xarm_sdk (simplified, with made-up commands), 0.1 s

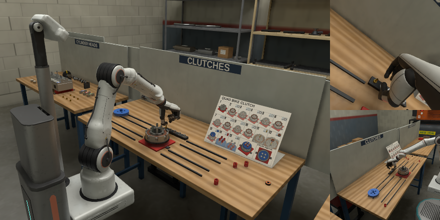R 681 207 56, 8 0 -100, 99 7 8, 6, tips 25 47 155, 25 86 157, 9 62 105, -14 57 94, -30 55 85. Base. Camera -380 -932 755, 62 69 -36, 75 -66 2
arm.set_servo_cartesian([680.9, 206.6, 56.1, 175.6, 0.4, 94.1])
arm.set_gripper_position(38)
arm.move_thumb(24.7, 46.7, 154.8)
arm.move_index(25.1, 86.2, 156.9)
arm.move_middle(9.0, 61.9, 105.3)
arm.move_ring(-13.9, 57.1, 93.7)
arm.move_little(-30.1, 55.2, 84.8)
base.move(0.0, 0.0, 0.0)

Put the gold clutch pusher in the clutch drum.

arm.set_servo_cartesian([682.8, 212.5, 49.9, 175.2, 0.5, 93.6])
arm.move_thumb(24.7, 46.7, 154.9)
arm.move_index(24.9, 86.4, 156.9)
arm.move_middle(8.9, 62.1, 105.1)
arm.move_little(-30.4, 55.1, 84.2)
base.move(0.0, 0.2, 0.0)
